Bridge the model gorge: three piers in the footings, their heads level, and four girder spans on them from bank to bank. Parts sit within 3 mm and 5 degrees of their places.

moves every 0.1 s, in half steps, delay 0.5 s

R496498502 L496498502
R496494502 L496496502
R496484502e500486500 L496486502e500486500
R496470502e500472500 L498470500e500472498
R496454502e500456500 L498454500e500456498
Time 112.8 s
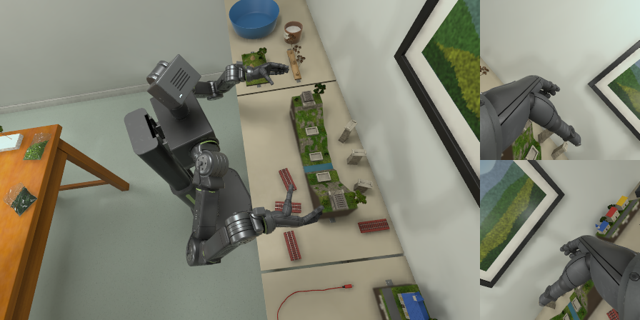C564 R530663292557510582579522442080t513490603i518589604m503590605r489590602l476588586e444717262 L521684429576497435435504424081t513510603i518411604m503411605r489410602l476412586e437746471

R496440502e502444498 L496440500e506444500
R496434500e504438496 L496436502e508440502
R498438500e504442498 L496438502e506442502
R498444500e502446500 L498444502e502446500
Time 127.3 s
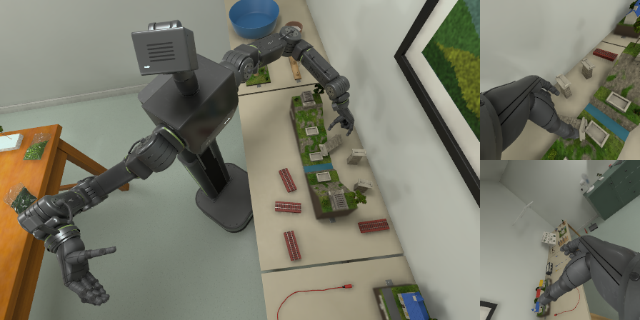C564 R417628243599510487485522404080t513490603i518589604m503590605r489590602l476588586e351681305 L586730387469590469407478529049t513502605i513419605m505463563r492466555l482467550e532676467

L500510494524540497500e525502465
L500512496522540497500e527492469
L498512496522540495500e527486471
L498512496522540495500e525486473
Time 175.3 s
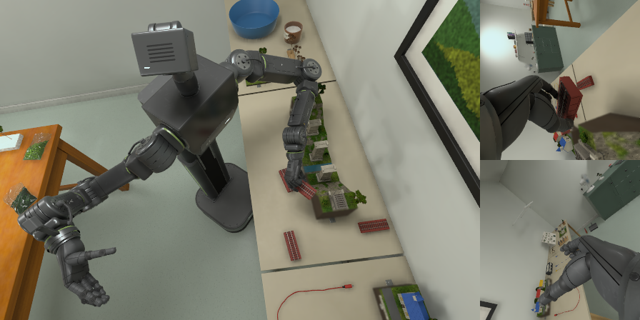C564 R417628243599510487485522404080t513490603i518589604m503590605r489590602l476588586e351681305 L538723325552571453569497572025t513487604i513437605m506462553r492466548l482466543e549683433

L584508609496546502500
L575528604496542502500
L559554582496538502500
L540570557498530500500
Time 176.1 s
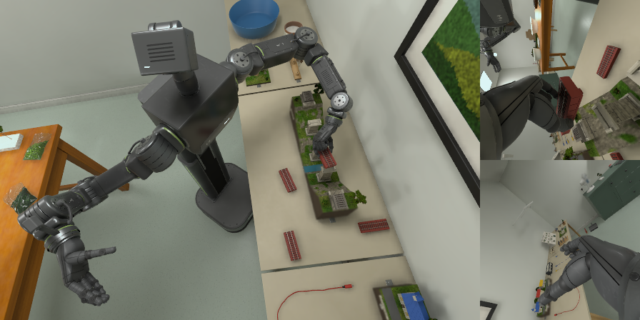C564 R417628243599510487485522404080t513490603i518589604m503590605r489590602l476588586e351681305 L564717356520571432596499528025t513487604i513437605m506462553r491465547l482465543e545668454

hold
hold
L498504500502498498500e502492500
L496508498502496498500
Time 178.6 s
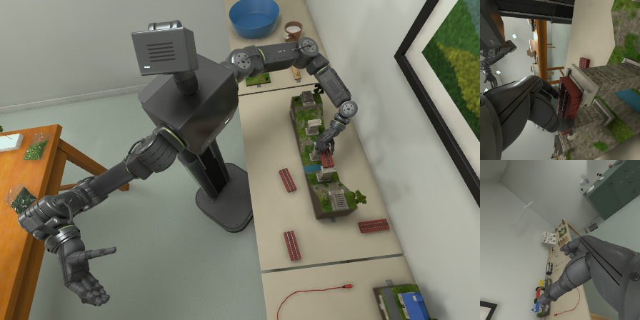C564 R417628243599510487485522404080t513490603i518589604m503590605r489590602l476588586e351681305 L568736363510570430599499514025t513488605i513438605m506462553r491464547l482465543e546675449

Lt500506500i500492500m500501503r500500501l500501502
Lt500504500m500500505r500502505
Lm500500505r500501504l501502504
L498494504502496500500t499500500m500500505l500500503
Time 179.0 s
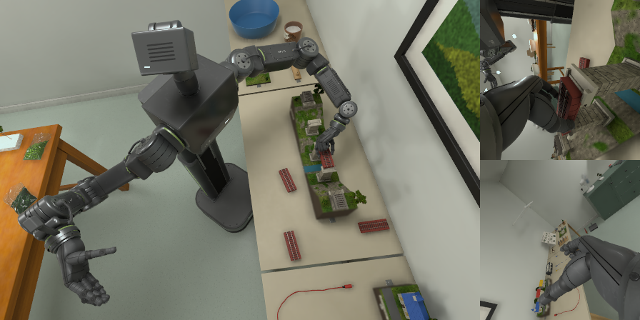C564 R417628243599510487485522404080t513490603i518589604m503590605r489590602l476588586e351681305 L568736363510570430599499514029t513490605i513436606m506462553r491464547l482465543e546676448

L496486506506492502500m500501504r500501503l500500503
L496474512510484502500i499499500m500501503
L495464516516478503500r500501503
L495456518520470505500l500500501
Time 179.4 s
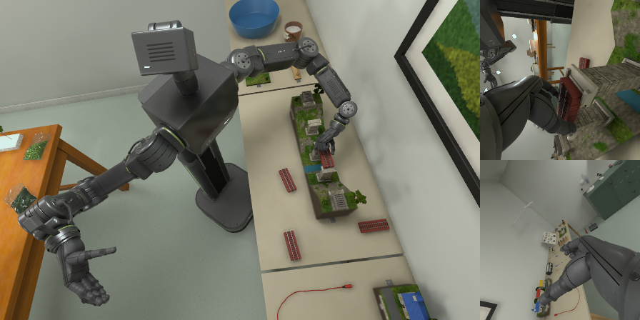C564 R417628243599510487485522404080t513490603i518589604m503590605r489590602l476588586e351681305 L568736363510570430599499514036t513495605i513428606m506463557r491465550l481466545e546676449

L495452518522466507500
L497450516524464509500
L496450514524464511500l501501501
L498452512522462513500
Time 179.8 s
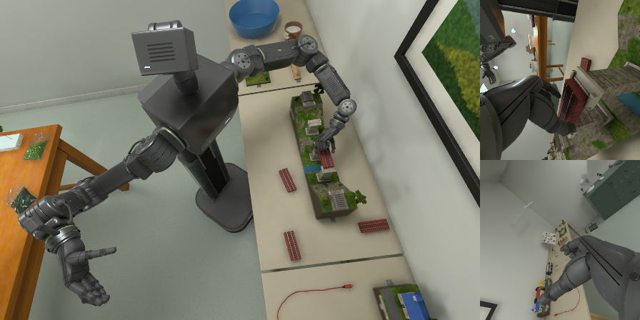C564 R418628243599510487485522404080t513490603i518589604m503590605r489590602l476588586e351681305 L568733364514573433598499519037t512495605i513427606m506464562r491466554l482466548e545674450

L498454512523462515500
L500456512523462515500
L500456510523462517500
L500458510521462517500
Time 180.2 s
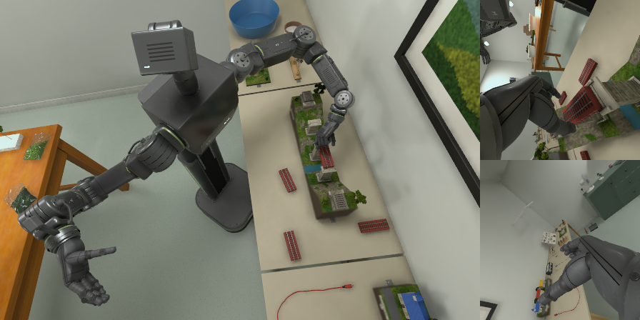C564 R417628243599510487485522404080t513490603i518589604m503590605r489590602l476588586e351681305 L568726367523582448592499538037t512494605i512427606m506464562r491467555l481466549e543668456

L500460512519462519500
L502460512519462519500
L502462514517464521500
L502462514517464521500
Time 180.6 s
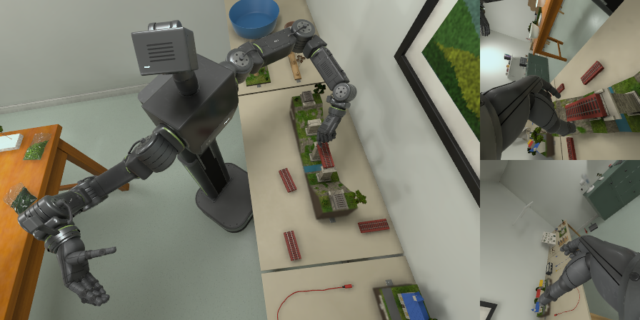C564 R417628243599510487485522404080t513490603i518589604m503590605r489590602l476588586e351681305 L568718370525590465582500558037t512494605i512427606m506464562r491467555l482467550e542664459

L502462514515462524500
L503464516515462524500
L505464516513462524500
L505466518511464524500
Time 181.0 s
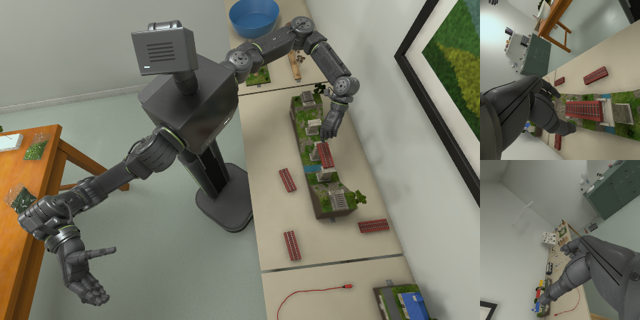C564 R417628243599510487485522404080t513490603i518589604m503590605r489590602l476588586e351681305 L568712372521596481567500574037t512494605i512427606m506464562r491467555l482467550e542661460

L505466520511462526500
L505468522509462526500
L505468522507462526500
L505468522505464526500
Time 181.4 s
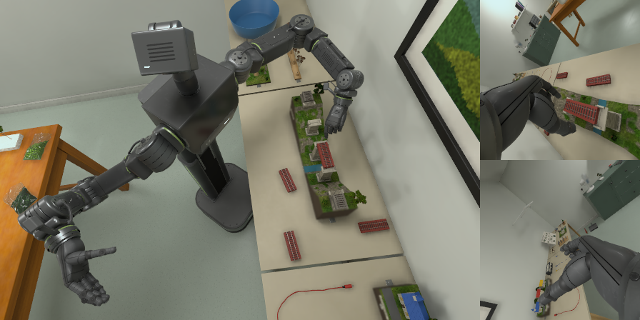C564 R417628243599510487485522404080t513490603i518589604m503590605r489590602l476588586e351681305 L569705375511599494549500587037t512494605i512427606m506464562r491467555l482467550e541659460

L505468524505464526500
L505468524503462528500
L505468524501462528500
L505468526499462528500
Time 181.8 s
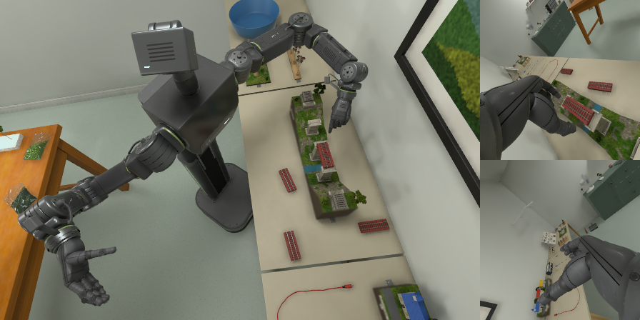C564 R417628243599510487485522404080t513490603i518589604m503590605r489590602l476588586e351681305 L569700378496600501528501596037t512494605i512427606m506464562r491467555l482467550e541658461

L505468526499462526500
L503468526497462526500
L503466526497462526500
L503466528495464526500
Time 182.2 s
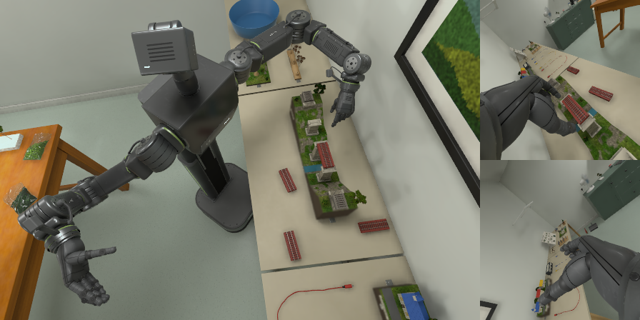C564 R417628243599510487485522404080t513490603i518589604m503590605r489590602l476588586e351681305 L570694382480598500506501600037t512494605i512427606m506464562r491467555l482467550e539657464

L503464528493464526500
L503464528491462524500
L503462526489462524500
L503460528489462524500
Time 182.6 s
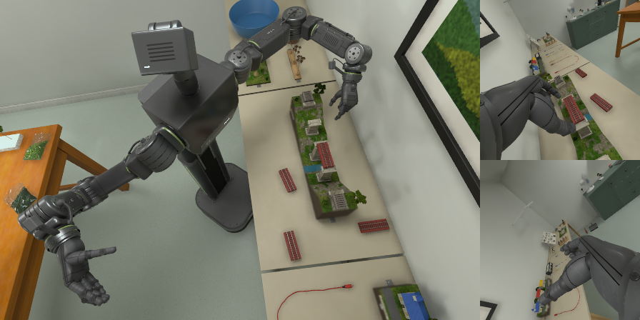C564 R417628243599510487485522404080t513490603i518589604m503590605r489590602l476588586e351681305 L570689386466594493483501599037t512494605i512427606m506464562r491467555l482467550e536655467

L503458528487462524500
L501456528487464522500e463496527
L501456528485464521500e461498529
L501458526487468518500e465500523
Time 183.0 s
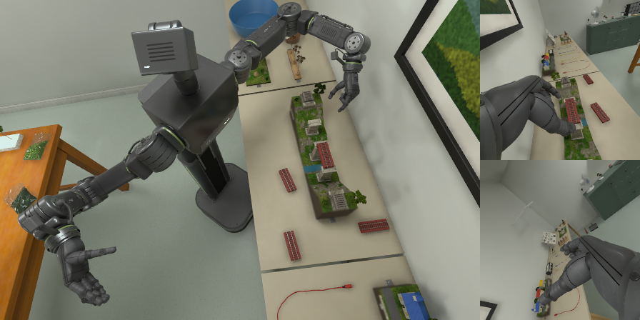C564 R417628243599510487485522404080t513490603i518589604m503590605r489590602l476588586e351681305 L571683390455587481462501592037t512494605i512427606m506464562r491467555l482467550e531654471

L499464524488474514500
L499474518490482510500
hold
hold
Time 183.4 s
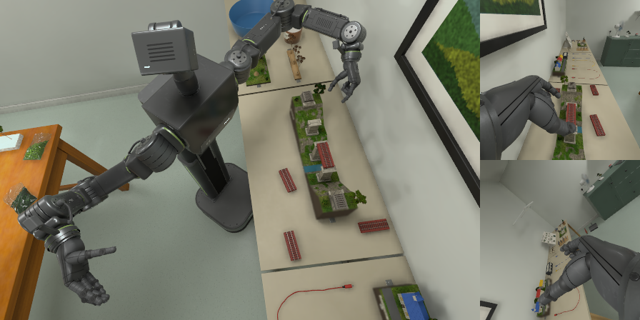C564 R417628243599510487485522404080t513490603i518589604m503590605r489590602l476588586e351681305 L571675394449578464442500582037t512494605i512427606m506464562r491467555l482467550e525652476

L500498500
hold
hold
hold
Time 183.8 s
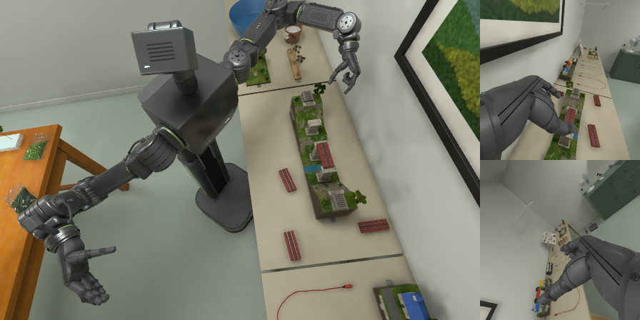C564 R417628243599510487485522404080t513490603i518589604m503590605r489590602l476588586e351681305 L571669397450571451431500572037t512494605i512427606m506464562r491467555l482467550e520651480

R508496502500498498500
R530488507500490496500
R565474518500480490500e499474476
R601462533501468484500e499456464
R638456549511454476500e504438448
R662454559537444465500e510426432
R672460554572438454500e525414417
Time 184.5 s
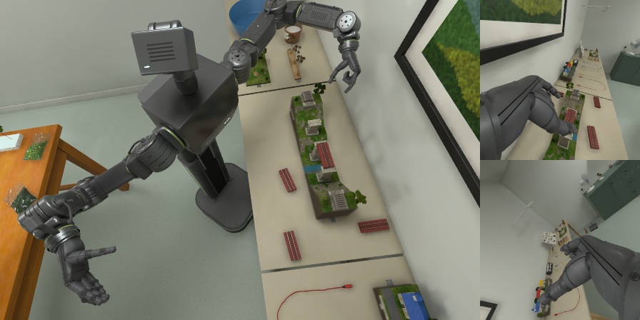C564 R418628243599510487485522404080t513490603i518589604m503590605r489590602l476588586e351681305 L571669398449571450430501572037t512494605i512427606m506464562r491467555l482467550e519651480

R673470540612440450500e539408409
R673486524649444453500e559414400
R680506508681450460500e578424393 Le500498498
R688538494707456469500e600444391
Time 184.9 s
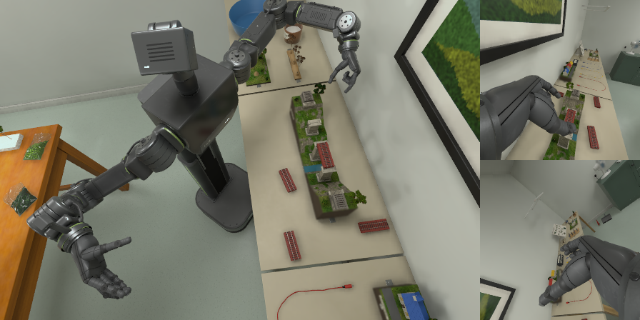C564 R429623247600504500499523403080t513490603i518589604m503590605r489590602l476588586e351675299 L571669398449571451430501572037t512494605i512427606m506464562r491467555l482467550e519651480

R697580479732464482500
R701632475750474498500
R699692479765486513500
R686752498773502527500
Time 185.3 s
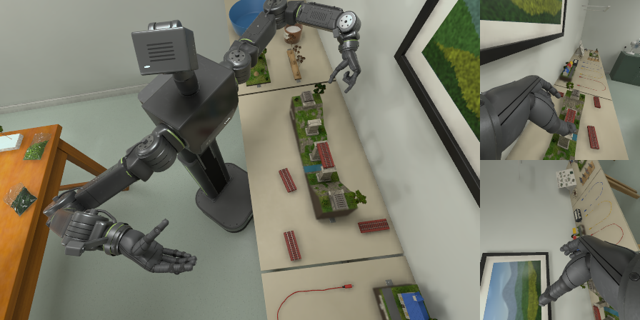C564 R462615257589465528545563436080t513490603i518589604m503590605r489590602l476588586e356660284 L571669398449571451430501572037t512494605i512427606m506464562r491467555l482467550e519651480

R663808531776518541500e656592447
R632836568762536549500e651616471
R599788585702552547500e640614491
R568690574615558542500e624590504
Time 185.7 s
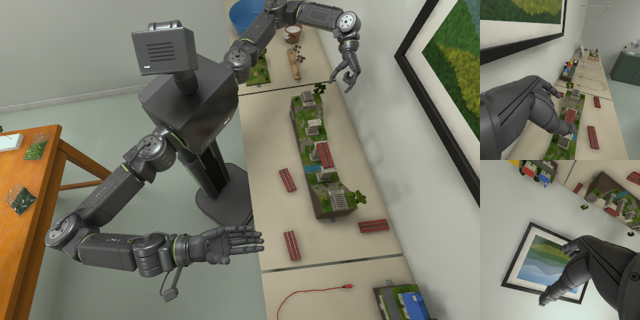C564 R495624253580443480559566547080t513490603i518589604m503590605r489590602l476588586e375652265 L571669397449571451430500572037t512494605i512427606m506464562r491467555l482467550e519651480

R544602557542552545500e608566510
R524554547504538548500e597548515
R506540548492524552500e589540519
R492534550490514554500e577534519
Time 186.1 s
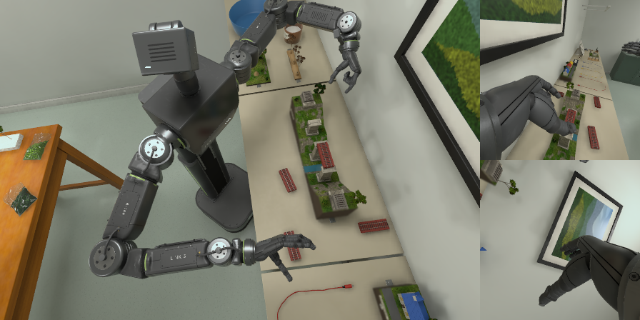C564 R525673254579532447562461568080t513490603i518589604m503590605r489590602l476588586e402665254 L572669397449571451430500572037t512494605i512427606m506464562r491467555l482467550e519651480

R484528551490506552500e567530520
R480524547492502546500e559524520
R477518541493498540500e547518518
R479512533495496530500e535514515
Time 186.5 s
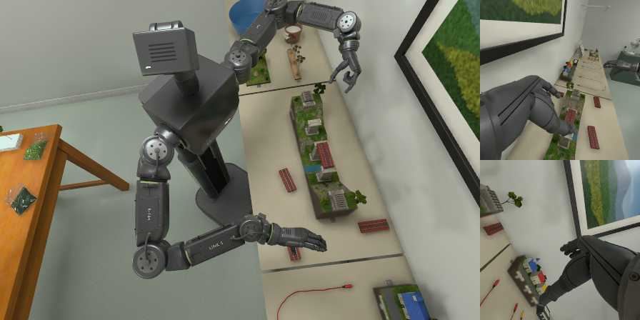C564 R534700264550572452587456523080t513490603i518589604m503590605r489590602l476588586e421678255 L571669398449571451430500572037t512494605i512427606m506464562r491467555l482467550e519651480

R485506523497496520500
R490504510498498510500
hold
hold
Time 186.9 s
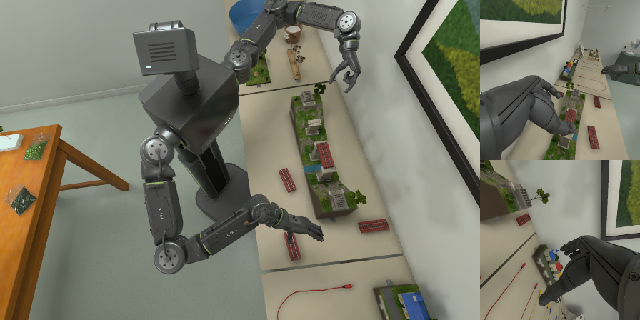C564 R532706272523581445597485519080t513490603i518589604m503590605r489590602l476588586e433683258 L572669398449571451430500572037t512494605i512427606m506464562r491467555l482467550e519651480

hold
hold
hold
R496498500
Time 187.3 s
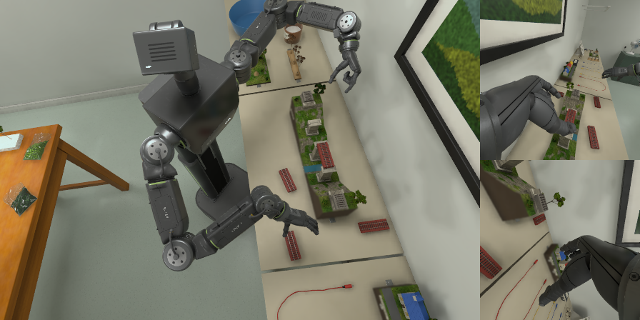C564 R529708277513582444598500521080t513490603i518589604m503590605r489590602l476588586e437685260 L571669398449571451430500572037t512494605i512427606m506464562r491467555l482467550e519651480

R494496498
hold
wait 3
Rm500497500
Ri498500500m500480498r500487501l500496502
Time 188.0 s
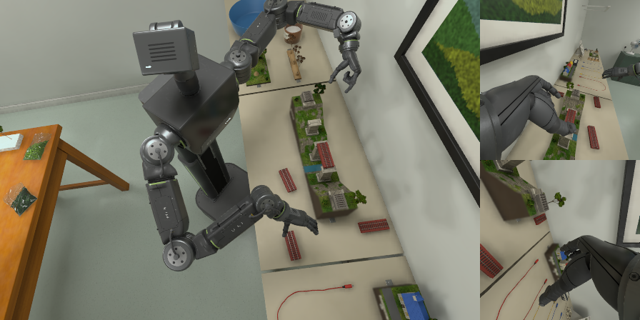C564 R529708277512582444598500521080t513490603i518589604m503590605r489590602l476588586e437685260 L572669398449571451430500572037t512494605i512427606m506464562r491467555l482467550e519651480

Ri496500500m501457483r500463494l502476506
Ri496500500m502454463r502448471l505451493
Ri497500500m501472464r502461456l506451469
Rm501490479r502485465l504474462
Rm500498493r501497484l501494475
Rm500499495r500500497l500501489
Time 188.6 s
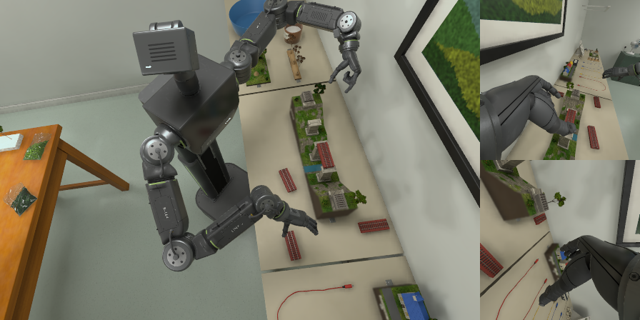C564 R529708277512582444598500521080t513490603i517589604m503583605r490587603l476587586e437685260 L572669398449571451430500572037t512494605i512427606m506464562r491467555l482467550e519651480

R496500500t500501500i500499500r500499496
R496516500t500505501i500496501e498500500
R496538500t500506501i500494501l500500499e496498498
R496570500t500506502i500494502r500500499e492510502
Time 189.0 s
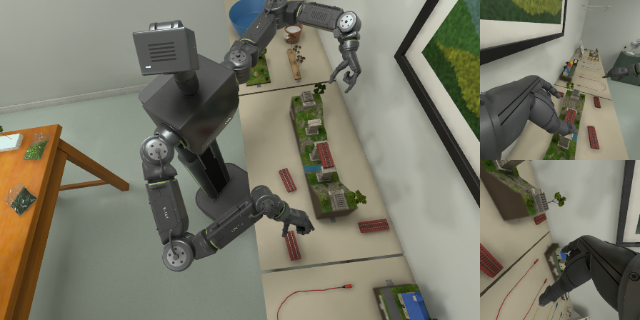C564 R529708277512582444598500521061t513489603i513589604m505537567r491534562l482532562e437685260 L571669398449571451430500572037t512494605i512427606m506464562r491467555l482467550e519651480

R498598500t500519502i500481502m500500499r500501498l500500498
R496618500t500504500i500497500m501500500r500501500l500500499
R496630502t500515501i500486501m500500499r500500499
R494636504500500500500t500492498i500507498m500500501r500500501l500500501
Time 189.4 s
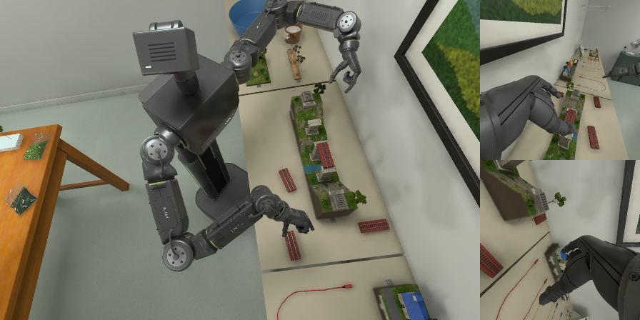C564 R529708277512582444598500521059t513490603i513588604m505536563r492534557l482533551e437685260 L572669398449571451430500572037t512494605i512427606m506464562r491467555l482467550e519651480

R494638506t500503500i500496500m499500500
R494636506t501518498i502482498m500500498r500500498l500501498
R494630506t500495499i500506499m500500501r500500501l501500500
R496612500m500500501r500500501
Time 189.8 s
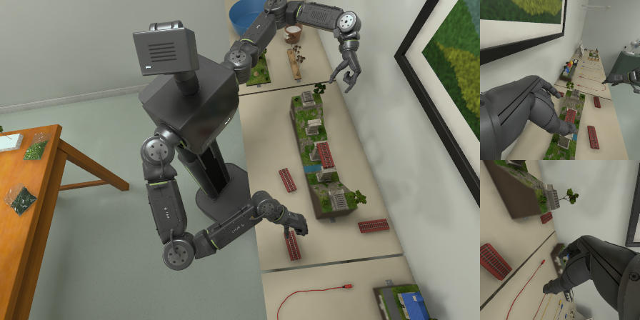C564 R529723277512582444598500521036t513505606i513573607m505536562r492534555l482533549e435689261 L571669398449571451430500572037t512494605i512427606m506464562r491467555l482467550e519651480

R498590494r500500501l500500501
R498556492
R498526494
R498508498
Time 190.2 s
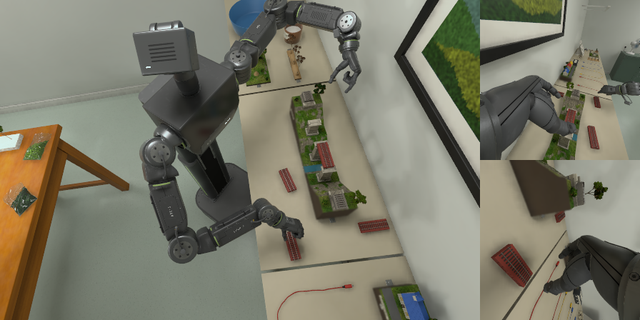C564 R529746278511582444598501521029t513510606i513567607m505536561r492534555l482533549e433699266 L571669398449571451430500572037t512494605i512427606m506464562r491467555l482467550e519651480

hold
hold
hold
hold
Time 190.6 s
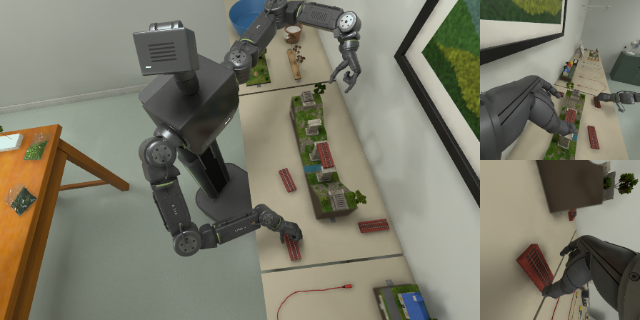C564 R529763277511582444598500521045t513500605i513579605m505536562r492534555l482533550e433705272 L572669398449571451430500572037t512494605i512427606m506464562r491467555l482467550e519651480

R500510494t500505500i500495500
R502524488i500494500
R501536482t500505500i500494500
R501540482t500505500i500494500
R499536484i500494500
R500528488t500504500i500495500
